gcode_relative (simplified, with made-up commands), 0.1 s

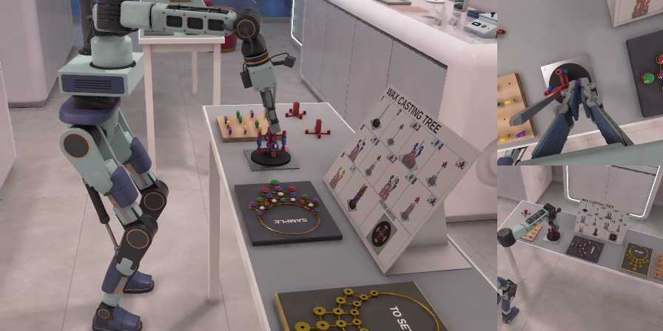R 561 -385 122, 28 7 -96, 19 -98 -1, 6. Base. Camera 516 -1766 658, -1 90 -43, 100 3 3

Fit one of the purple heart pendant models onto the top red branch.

G91 G1 X0.0 Y0.0 Z0.0 A0.0 B0.0 C0.0 S20.8
